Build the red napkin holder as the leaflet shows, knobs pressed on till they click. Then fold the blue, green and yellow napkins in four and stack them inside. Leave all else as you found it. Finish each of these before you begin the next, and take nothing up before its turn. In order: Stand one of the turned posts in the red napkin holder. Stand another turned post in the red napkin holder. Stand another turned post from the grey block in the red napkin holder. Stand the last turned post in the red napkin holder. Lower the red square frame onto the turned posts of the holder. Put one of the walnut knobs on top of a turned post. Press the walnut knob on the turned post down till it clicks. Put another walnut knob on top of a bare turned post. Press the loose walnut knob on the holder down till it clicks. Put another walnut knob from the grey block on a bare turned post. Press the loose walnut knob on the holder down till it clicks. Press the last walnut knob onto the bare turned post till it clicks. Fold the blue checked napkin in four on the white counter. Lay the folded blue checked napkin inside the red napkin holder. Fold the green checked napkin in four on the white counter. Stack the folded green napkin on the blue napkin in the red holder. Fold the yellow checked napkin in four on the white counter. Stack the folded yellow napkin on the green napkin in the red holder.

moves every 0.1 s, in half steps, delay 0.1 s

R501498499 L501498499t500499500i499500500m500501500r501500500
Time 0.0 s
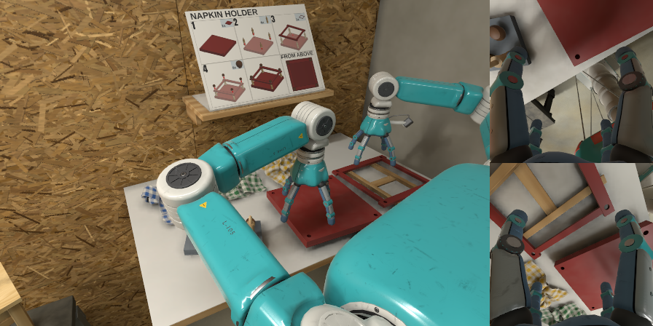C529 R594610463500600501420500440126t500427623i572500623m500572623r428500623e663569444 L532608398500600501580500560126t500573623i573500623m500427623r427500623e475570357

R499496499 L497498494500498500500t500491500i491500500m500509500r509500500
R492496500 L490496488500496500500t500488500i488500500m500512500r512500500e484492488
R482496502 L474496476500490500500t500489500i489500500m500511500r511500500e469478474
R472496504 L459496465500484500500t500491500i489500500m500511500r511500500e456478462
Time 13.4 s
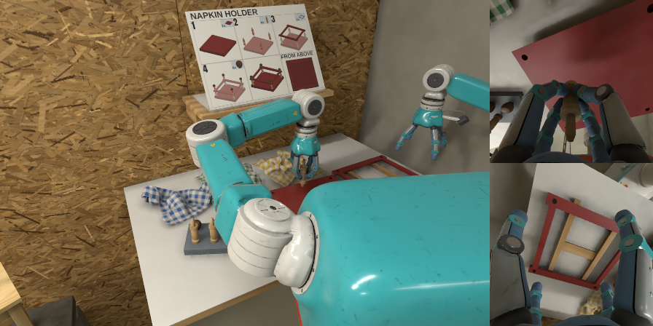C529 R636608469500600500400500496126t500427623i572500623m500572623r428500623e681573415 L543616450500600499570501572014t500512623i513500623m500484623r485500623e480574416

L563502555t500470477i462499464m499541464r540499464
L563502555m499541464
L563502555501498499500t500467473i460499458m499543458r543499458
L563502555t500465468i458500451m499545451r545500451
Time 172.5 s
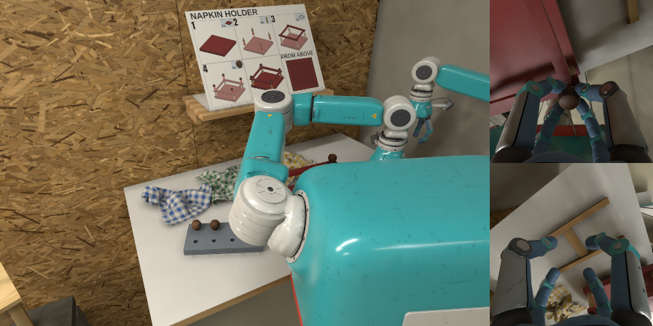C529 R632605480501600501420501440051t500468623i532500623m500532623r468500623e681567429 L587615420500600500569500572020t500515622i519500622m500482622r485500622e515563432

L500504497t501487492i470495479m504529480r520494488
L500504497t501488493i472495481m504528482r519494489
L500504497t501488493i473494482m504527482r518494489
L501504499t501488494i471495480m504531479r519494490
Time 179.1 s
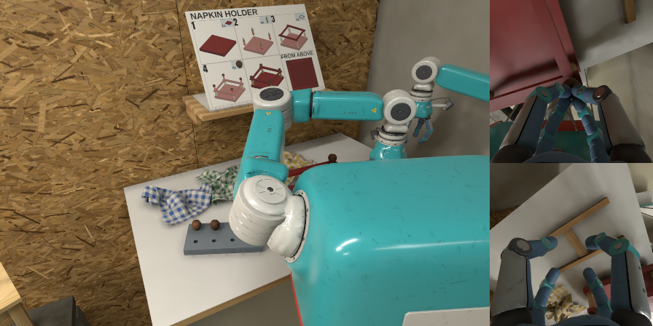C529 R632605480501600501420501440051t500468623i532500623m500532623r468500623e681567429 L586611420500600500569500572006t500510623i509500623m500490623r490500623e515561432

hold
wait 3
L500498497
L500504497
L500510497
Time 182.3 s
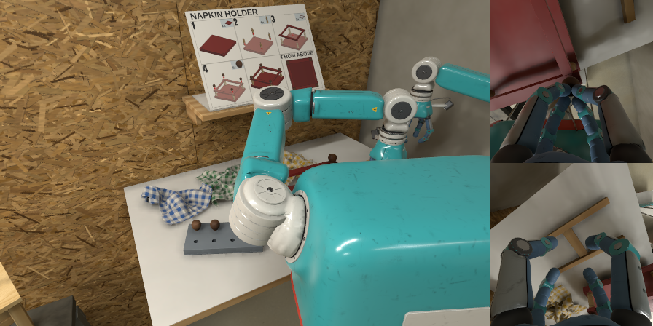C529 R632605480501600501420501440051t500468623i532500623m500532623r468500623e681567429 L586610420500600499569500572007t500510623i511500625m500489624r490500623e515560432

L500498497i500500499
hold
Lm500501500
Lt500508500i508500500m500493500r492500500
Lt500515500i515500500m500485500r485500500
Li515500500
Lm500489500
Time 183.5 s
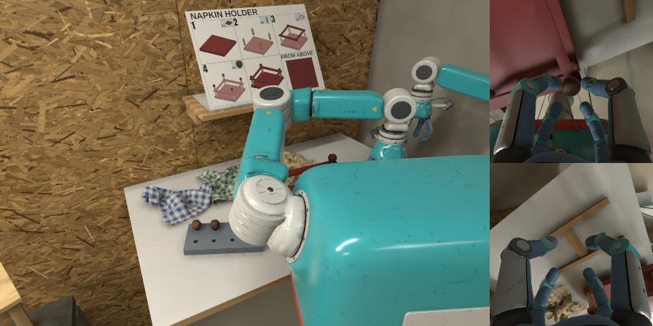C529 R632605480501600501420501440051t500468623i532500623m500532623r468500623e681567429 L586610420500600500569500572037t500525624i526500623m500474623r475500624e515560432

hold
L500500497
L500506497
L499512499
L499516499
L499518499
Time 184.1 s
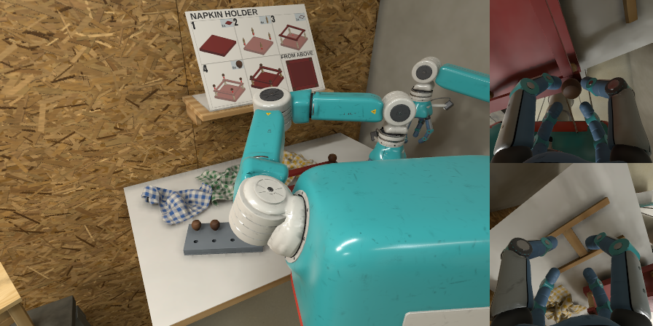C529 R632605480501600501420501440051t500468623i532500623m500532623r468500623e681567429 L586613420500600499569500572037t500525624i526500623m500474623r475500624e515562432

L500518497503500500500
L500514497
L500508497
L500504500
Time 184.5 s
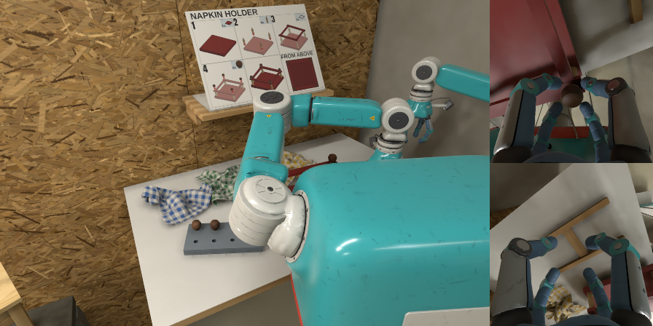C529 R632605480501600501420501440051t500468623i532500623m500532623r468500623e681567429 L586616420500600501569500572038t500525624i526500623m500474623r475500624e515563432

hold
hold
L500496497
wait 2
Lt500494500i495500500m500506500r506500500
hold
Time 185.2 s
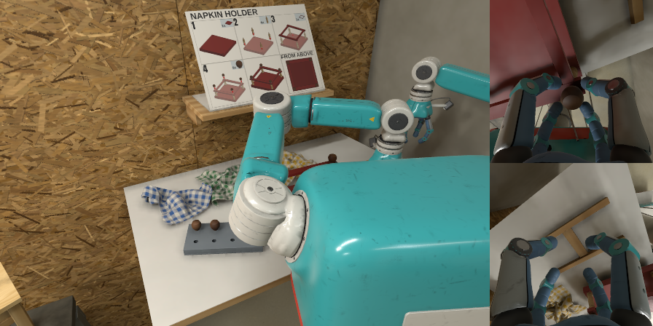C529 R632605480501600501420501440051t500468623i532500623m500532623r468500623e681567429 L586617420500600501569500572036t500525624i525500623m500475623r475500624e515563433

Lt500494500i494500500
Lt500495500i494500500m500506500r506500500
Lt500495498i494500498m500506498r507500498
Lt500483491i477500487m500524487r524500486
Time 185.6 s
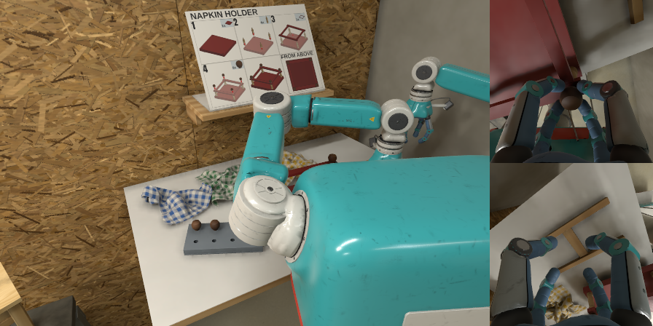C529 R632605480501600501420501440051t500468623i532500623m500532623r468500623e681567429 L586616420500600501569500572024t500518624i519500624m500481624r481500624e515563433

Lt500475483i466500475m500535474r535500474
Lt500477485i469500478m500532477r532500477
Lt500482489i474500483m500527482r527500483
Lt500483490i475500485m500526484r525500484
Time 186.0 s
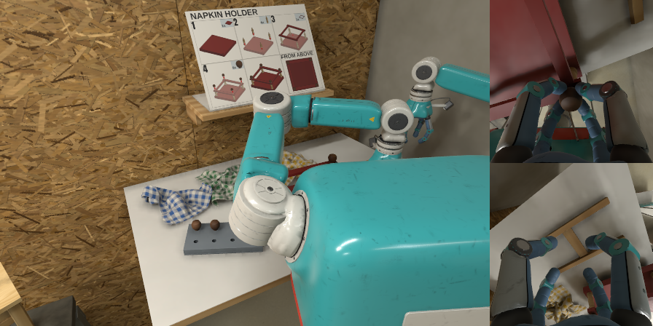C529 R632605480501600501420501440051t500468623i532500623m500532623r468500623e681567429 L586617420500600501569500572019t500516622i517500622m500483622r484500622e515563433

Lt500482490i475500484m500527483
Lt500482489i474500483m500527482r526500483
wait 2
L500496497
hold
L500494497
hold
L501494499
hold
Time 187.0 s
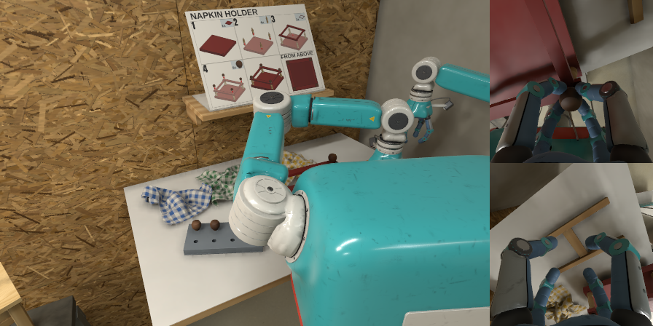C529 R632605480501600501420501440051t500468623i532500623m500532623r468500623e681567429 L586616420500600501569500572019t500516622i517500622m500483622r484500622e515563433

hold
L499496499
hold
hold
hold
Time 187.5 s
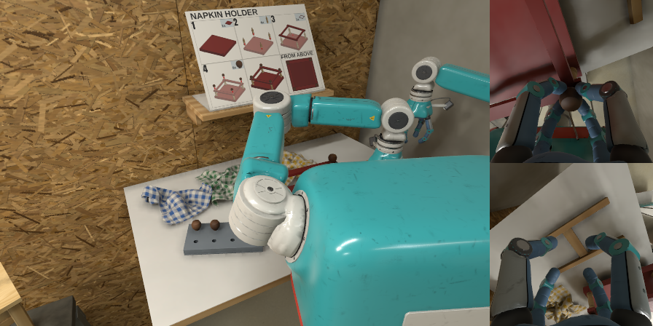C529 R632605480501600501420501440051t500468623i532500623m500532623r468500623e681567429 L586616420500600501569500572019t500516622i517500622m500483622r484500622e515563433

L500500497
hold
L500502497
L501502499
L501502499
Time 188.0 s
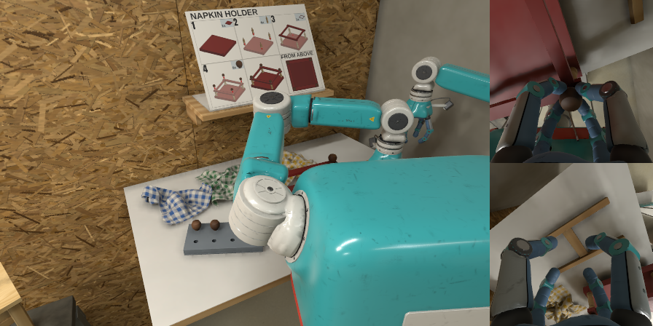C529 R632605480501600501420501440051t500468623i532500623m500532623r468500623e681567429 L586617420500600501569500572019t500516622i517500622m500483622r484500622e515564433

L500502497
hold
Lt500481488i473500482m501529480r528500481
Lt500478485i469500478m501532476r531500477
Lt500475483i466500474m501535472r534500473
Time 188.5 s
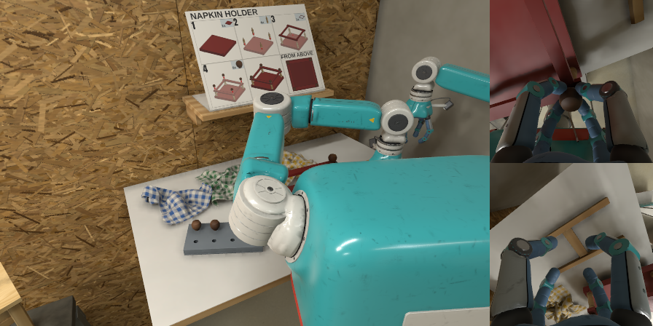C529 R632605480501600501420501440051t500468623i532500623m500532623r468500623e681567429 L586617420500600501569499572019t500516622i517500622m500483622r484500622e515564433

Lt500474482i465500472m501536470r536500471
Lt500474481i464500471m501537469r536500470
hold
L500496497m501537469
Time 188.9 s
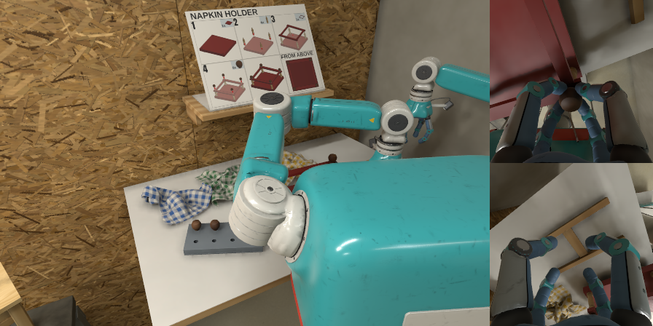C529 R632605480501600501420501440051t500468623i532500623m500532623r468500623e681567429 L586617420500600501569499572019t500515622i517500622m500483622r484500622e515564433

L500494497
Lt500475483i466500473m501536471r535500472
L500494500t500481488i472500481m501530479r528500480
Lm501530480r528500481
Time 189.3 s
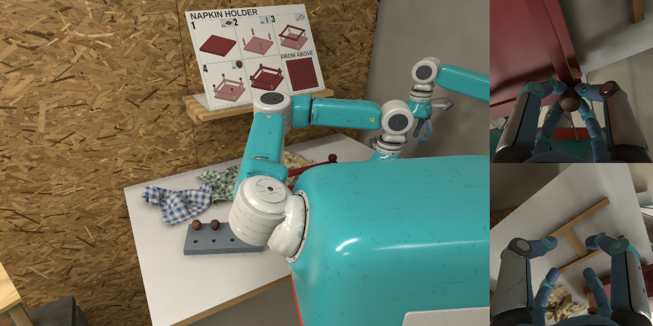C529 R632605480501600500420501440051t500468623i532500623m500532623r468500623e681567429 L586617420500600501569500572019t500515622i517500622m500483622r484500622e515564433

Lm501530480
L500496497t500485492i478500487m501524486r522500487
Lt500495497i492500496m500509496r508500496
Lt500501500i501500500m500499500r499500500
Lt500502500i502500500m500498500r498500500
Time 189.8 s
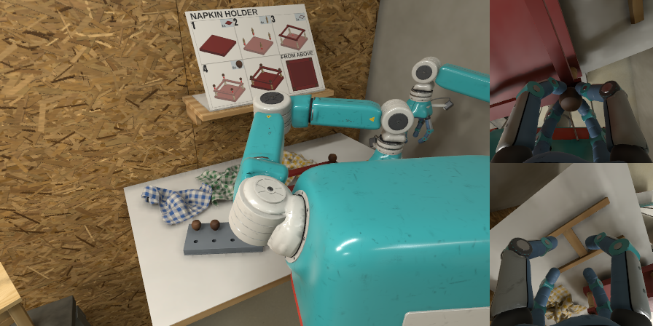C529 R632605480501600501420501440051t500468623i532500623m500532623r468500623e681567429 L586617420500600501569500572021t500517622i518500622m500482622r483500622e515563433

Lt500503500i503500500m500497500r497500500
Lt500503500i503500500m500497500r497500500
Lt500506500i505500500m500495500r494500500
Lt500505501i505500501
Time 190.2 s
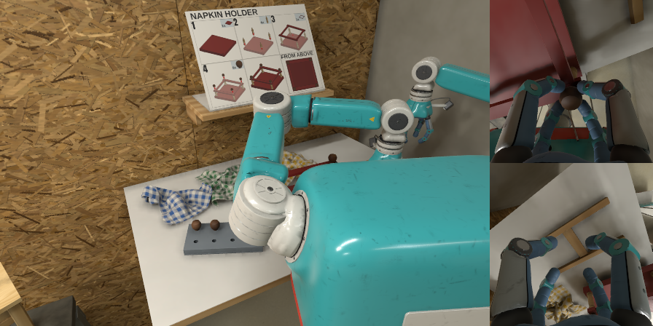C529 R632605480501600501420501440051t500468623i532500623m500532623r468500623e681567429 L586617420500600501569500572028t500520622i521500622m500479623r480500622e515563433

Lt500504501
Lr497500501
Lt500501500m500498500
Lt500501500
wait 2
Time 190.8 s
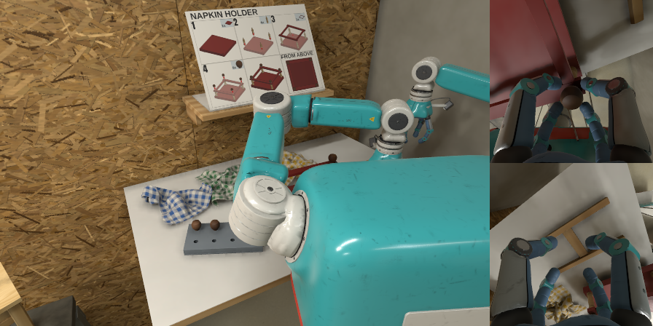C529 R632605480501600501420501440051t500468623i532500623m500532623r468500623e681567429 L586616420500600501569500572038t500525623i525500623m500474623r474500623e515563433

L500492497t500499500m500501500r501500500
L500484497
L497472500
L494466503
L483464506
